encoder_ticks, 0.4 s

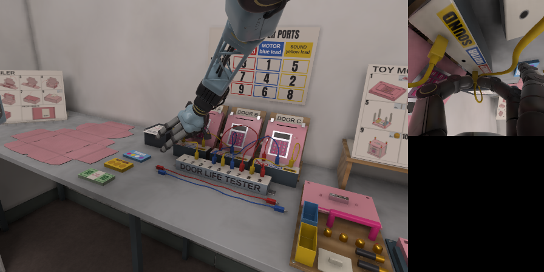R joints -11 80 55 83 -37 26 -144, 543 680 73, -23 57 -79, -93 -37 0, 5, tips 0 -17 157, 30 98 175, 0 11 159, -30 95 176. Torso joints 590. Base. Camera 375 -188 402, 27 90 -34, 96 -27 5
1918,2956,2669,2995,1627,2349,414,5,0,-17,157,30,98,175,0,11,159,-30,95,176,590,0,0,2048

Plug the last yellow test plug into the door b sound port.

1920,2950,2670,2999,1628,2348,416,0,0,-4,149,30,96,176,0,-12,144,-30,94,176,590,0,0,2048
